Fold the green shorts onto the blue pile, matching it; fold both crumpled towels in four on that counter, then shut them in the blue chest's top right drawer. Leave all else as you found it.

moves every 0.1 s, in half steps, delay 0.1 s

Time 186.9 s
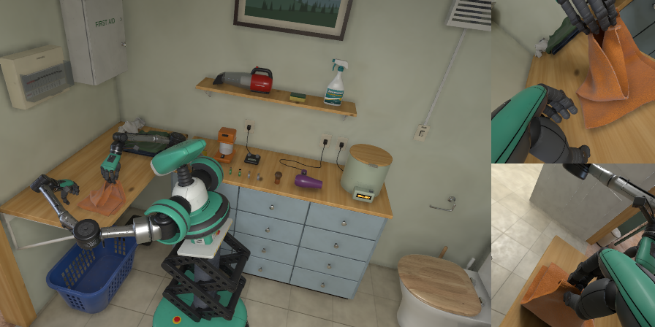C532 R363753593500600499475499403001t515540623i520557626m503555625r488550622l472552610e428732667 L318766565503598517482518403050t515486624i521421625m504420625r487420622l472418609e373744487

R504484526494500501500
R504490516
hold
hold
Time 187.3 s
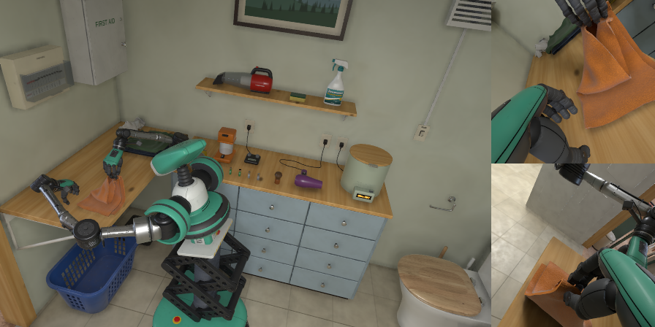C532 R363750597499600495475495403001t515540623i520557626m503555625r488550622l472552610e430733669 L318766566503598517482517403050t515486624i521421625m504420625r487420622l472418609e373744487

hold
hold
hold
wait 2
R506506519495500503500
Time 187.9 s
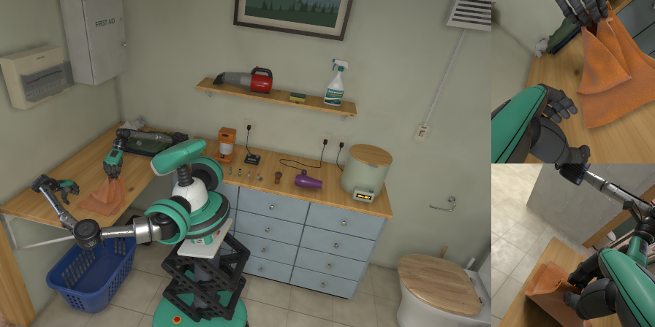C532 R363751597499600495475495403001t515540623i520557626m503555625r488550622l472552610e430733669 L318766565503598517482517403050t515486624i521421625m504420625r487420622l472418609e373744487

R513512538491500504500
R514516544490500502500
R512518542490500502500e537518526
R511522539490500502500
